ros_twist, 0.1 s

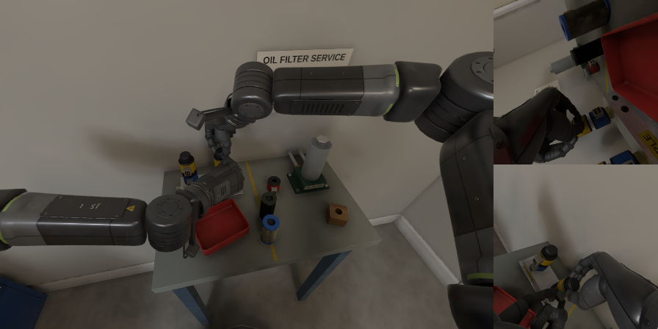R 537 -45 961, 0 0 -100, 91 42 0, 21, tips 16 28 124, 24 64 125, 6 64 125, -10 41 57, -21 40 52. L 503 -48 928, 95 -3 -31, 3 100 0, 4, tips 16 -34 124, 16 -60 125, 7 -45 62, -10 -43 56, -22 -42 51. Base. Head -12 38. Camera 136 -19 1306, 69 -17 -70, -21 -98 3

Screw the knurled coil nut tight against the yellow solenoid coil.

right_twist: {linear: {x: 0.000, y: 0.000, z: 0.000}, angular: {x: 0.00, y: 0.00, z: 0.00}}
right_gripper: {position: 0.005}
right_thumb: {thumb_x: 0.000, thumb_y: 0.000, thumb_z: 0.000}
right_index: {index_x: 0.000, index_y: 0.000, index_z: 0.000}
right_middle: {middle_x: 0.000, middle_y: 0.000, middle_z: 0.000}
right_ring: {ring_x: 0.000, ring_y: 0.000, ring_z: 0.000}
right_little: {little_x: 0.000, little_y: 0.000, little_z: 0.000}
left_twist: {linear: {x: 0.002, y: 0.010, z: 0.005}, angular: {x: 0.00, y: 0.00, z: -0.15}}
left_gripper: {position: 0.000}
left_thumb: {thumb_x: 0.000, thumb_y: 0.000, thumb_z: 0.000}
left_index: {index_x: 0.000, index_y: 0.000, index_z: 0.000}
left_middle: {middle_x: 0.000, middle_y: 0.000, middle_z: 0.000}
left_ring: {ring_x: 0.000, ring_y: 0.000, ring_z: 0.000}
left_little: {little_x: 0.000, little_y: 0.000, little_z: 0.000}
cmd_vel: {linear: {x: 0.000, y: 0.000}, angular: {z: 0.00}}
head: {pan: 0.00, tilt: 0.00}
